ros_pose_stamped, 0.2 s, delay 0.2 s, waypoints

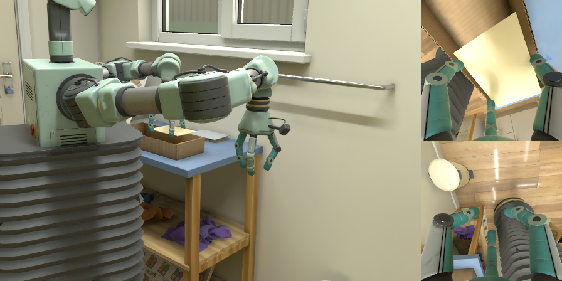R 423 -392 125, -1 0 -100, -97 26 1, 52, tips 0 -35 147, 30 17 147, -29 17 147. L 431 199 89, -2 -1 -100, 94 34 -3, 121, tips 0 80 146, 53 -33 149, -54 -34 149. Base. Camera -206 -1296 483, 47 85 -26, 88 -48 2
right_pose: {position: {x: 0.4234, y: -0.3916, z: 0.1246}, orientation: {x: 0.610, y: -0.793, z: -0.001, w: 0.003}}
right_gripper: {position: 0.0524}
right_thumb: {thumb_x: 0.0000, thumb_y: -0.0345, thumb_z: 0.1468}
right_index: {index_x: 0.0298, index_y: 0.0174, index_z: 0.1469}
right_middle: {middle_x: -0.0290, middle_y: 0.0169, middle_z: 0.1468}
left_pose: {position: {x: 0.4313, y: 0.1994, z: 0.0889}, orientation: {x: -0.572, y: -0.820, z: 0.011, w: 0.007}}
left_gripper: {position: 0.1211}
left_thumb: {thumb_x: 0.0000, thumb_y: 0.0796, thumb_z: 0.1459}
left_index: {index_x: 0.0529, index_y: -0.0329, index_z: 0.1495}
left_middle: {middle_x: -0.0541, middle_y: -0.0336, middle_z: 0.1495}
base: {forward: 0.0000, left: 0.0000, turn_left: 0.000}

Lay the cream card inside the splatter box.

right_pose: {position: {x: 0.4232, y: -0.3908, z: 0.1246}, orientation: {x: 0.606, y: -0.795, z: 0.002, w: 0.000}}
right_gripper: {position: 0.0532}
right_thumb: {thumb_x: 0.0000, thumb_y: -0.0347, thumb_z: 0.1467}
right_index: {index_x: 0.0294, index_y: 0.0173, index_z: 0.1468}
right_middle: {middle_x: -0.0292, middle_y: 0.0172, middle_z: 0.1469}
left_pose: {position: {x: 0.4329, y: 0.2011, z: 0.0643}, orientation: {x: -0.572, y: -0.820, z: 0.011, w: 0.007}}
left_gripper: {position: 0.1057}
left_thumb: {thumb_x: 0.0000, thumb_y: 0.0627, thumb_z: 0.1499}
left_index: {index_x: 0.0553, index_y: -0.0243, index_z: 0.1495}
left_middle: {middle_x: -0.0536, middle_y: -0.0224, middle_z: 0.1500}
